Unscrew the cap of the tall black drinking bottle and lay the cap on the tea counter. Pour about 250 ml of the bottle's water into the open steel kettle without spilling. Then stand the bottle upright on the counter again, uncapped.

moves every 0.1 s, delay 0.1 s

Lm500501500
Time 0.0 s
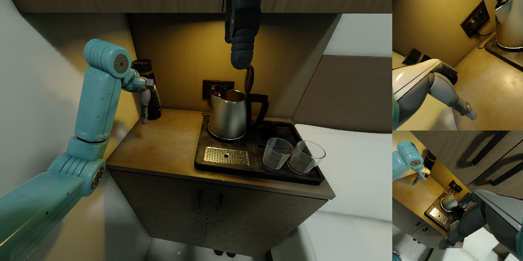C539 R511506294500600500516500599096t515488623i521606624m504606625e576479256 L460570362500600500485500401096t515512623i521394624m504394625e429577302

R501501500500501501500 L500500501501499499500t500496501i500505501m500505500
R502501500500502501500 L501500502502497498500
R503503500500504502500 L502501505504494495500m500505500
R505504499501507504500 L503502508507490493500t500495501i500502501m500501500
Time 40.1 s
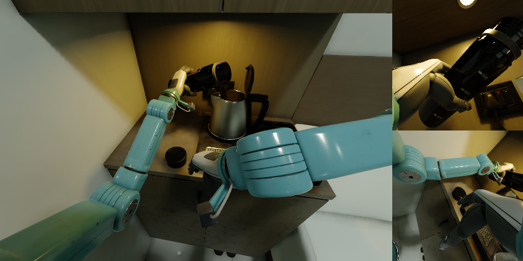C539 R505584297496600496455502589096t515489623i521604625m504604626e592535285 L497559399553540575514583446070t513496624i521411625m504410625e450594291

hold
hold
hold
L500498499500500501500
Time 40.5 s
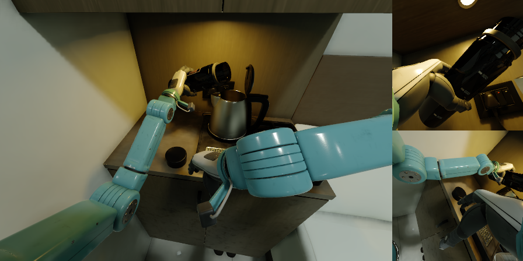C539 R505584297496600496454502589096t515489623i521604625m504604626e592535285 L497559399553540575514583446070t513496624i521411625m504410625e450594291

hold
hold
hold
hold
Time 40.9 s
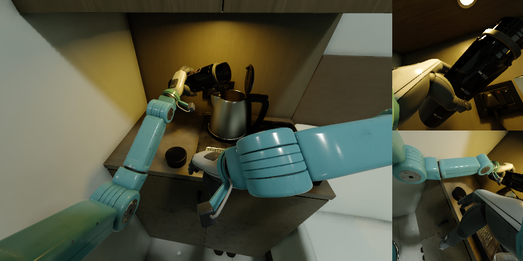C539 R505584297496600496454502589096t515489623i521604625m504604626e592535285 L497559399553540575514583446070t513496624i521411625m504410625e450594291

hold
hold
hold
hold
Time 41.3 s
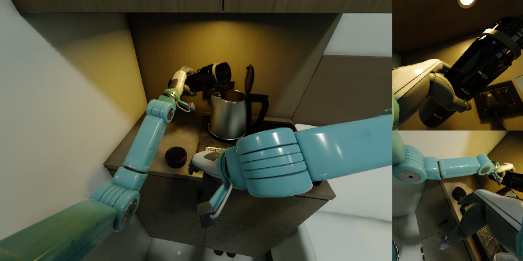C539 R505584297496600496454502589096t515489623i521604625m504604626e592535285 L497559399553540575514583446070t513496624i521411625m504410625e450593291

L500496499501499503500
L500493500503498507500
L500490500505498510500
L498489500506499510500
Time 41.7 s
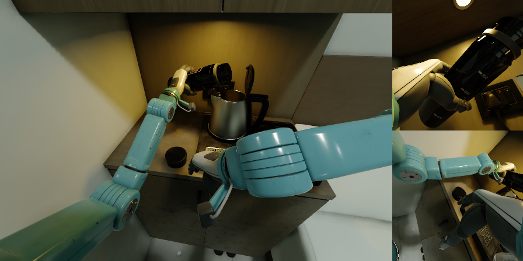C539 R505584297496600496454502589096t515489623i521604625m504604626e592535285 L497558399549541577510585449070t513496624i521411625m504410625e450593291

L498490499505500508500
L499492499503500505500
L500494499502500504500
L500495499502500503500
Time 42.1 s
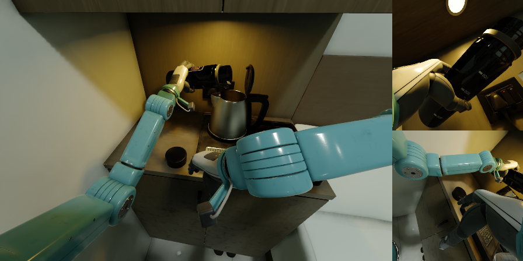C539 R505584297496600496454502589096t515489623i521604625m504604626e592535285 L497555400544541580501589454070t513496624i521411625m504410625e447591293

L500495499502500502500
L500495499501500502500
L500494499501500503500
L499494499502500503500
